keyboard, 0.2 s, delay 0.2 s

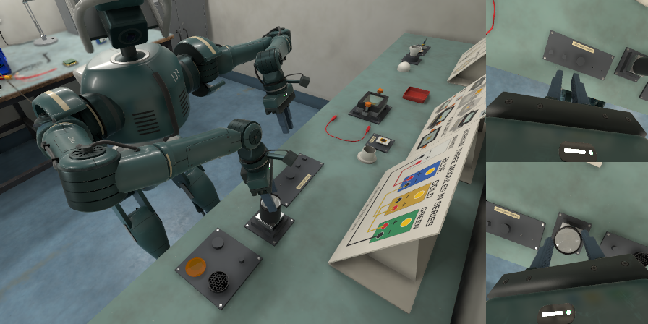R 57 557 493, 32 95 -3, -10 0 -99, 54. L 122 513 743, 29 94 -17, -52 0 -85, 18. Base. Camera 671, -2 66 75, 100 3 0

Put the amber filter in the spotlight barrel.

R> a3 r6 s1 z6
